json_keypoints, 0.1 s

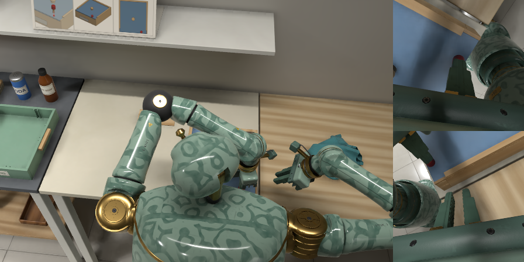R 372 -207 134, 17 59 -79, 96 -26 1, 15. L 348 -92 106, 1 1 -100, -97 -25 -1, 0. Base. Camera -367 -3 1213, 64 6 -77, 11 -99 2
{"right": {"points": [351.9, -277.7, 228.1, 355.5, -202.0, 133.4, 389.2, -211.2, 133.8]}, "left": {"points": [345.9, -92.4, 225.8, 337.9, -94.3, 105.7, 357.2, -89.2, 106.0]}, "base": [0.0, 0.0, 0.000]}

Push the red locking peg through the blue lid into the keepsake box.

{"right": {"points": [352.6, -278.2, 227.6, 356.1, -202.5, 132.9, 389.8, -211.7, 133.2]}, "left": {"points": [345.9, -93.0, 215.4, 337.3, -94.5, 95.3, 356.7, -89.4, 95.5]}, "base": [0.1, 0.0, 0.000]}
